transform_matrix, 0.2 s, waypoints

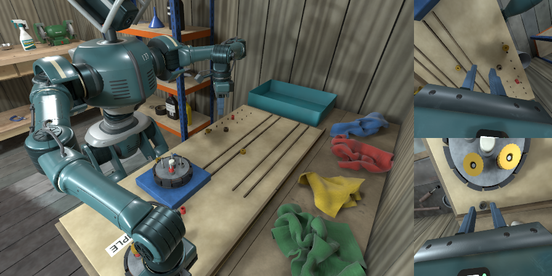R 634 -315 53, -1 1 -100, -5 100 1, 33. L 343 214 165, 0 -1 -100, -71 71 -1, 28. Base. Camera 822 -421 567, -54 63 -56, 76 65 -1
right matrix: -0.999 -0.051 -0.008 0.634 -0.051 0.999 0.009 -0.315 0.008 0.009 -1.000 0.053; gripper: 0.033
left matrix: -0.707 -0.707 -0.001 0.343 -0.707 0.707 -0.010 0.214 0.008 -0.007 -1.000 0.165; gripper: 0.028
base: 0.000 0.000 0.000

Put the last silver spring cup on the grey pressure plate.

right matrix: -0.999 -0.052 -0.009 0.635 -0.052 0.999 0.009 -0.316 0.009 0.009 -1.000 0.033
left matrix: -0.708 -0.707 -0.002 0.343 -0.707 0.708 -0.011 0.214 0.009 -0.006 -1.000 0.165
